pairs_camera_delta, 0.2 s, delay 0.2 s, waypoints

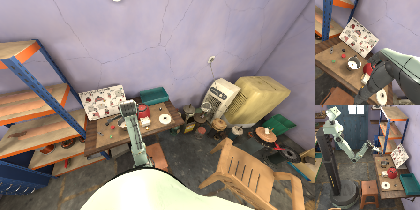R -202 98 720, 0 69 72, -41 -66 63, 115, tips 19 -13 148, 27 125 149, 5 126 150, -16 126 145. Base. Head -19 46. Camera 926, 0 -69 -72

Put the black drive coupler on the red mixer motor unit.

position x=+0 y=+30 z=+32 thumb thumb_x=+0 thumb_y=+0 thumb_z=+0 | base forward=+0 left=+0 turn_left=+0.0
